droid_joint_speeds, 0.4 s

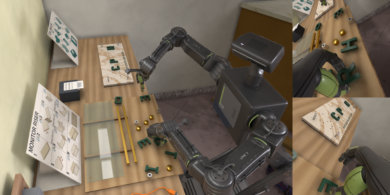R joints 121 57 -122 109 78 -107 134, 438 -396 110, -1 1 -100, 2 -100 -1, 65, tips 15 7 124, 24 87 125, 6 87 126, -10 40 66, -22 39 59. L joints 87 31 -93 108 86 -49 2, 420 -34 40, -1 0 -100, -26 97 0, 35, tips 15 -21 124, 23 -72 125, 7 -72 125, -9 -41 58, -21 -40 53. Torso joints 329. Base. Camera 651 720 984, -16 -74 -65, -98 20 1

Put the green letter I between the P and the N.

[-0.13, -0.41, 0.12, 0.16, 0.09, 0.10, 0.19, 0.28, 0.000, 0.000, 0.000, 0.000, 0.000, 0.000, 0.000, 0.000, 0.000, 0.000, 0.000, 0.000, 0.000, 0.000, 0.000, 0.15, 0.11, 0.14, 0.02, 0.27, -0.17, -0.13, 0.78, 0.000, 0.000, 0.000, 0.001, -0.003, 0.002, 0.000, 0.000, 0.000, -0.002, -0.002, -0.001, 0.000, 0.000, 0.000, 0.008, 0.000, 0.000, 0.000]
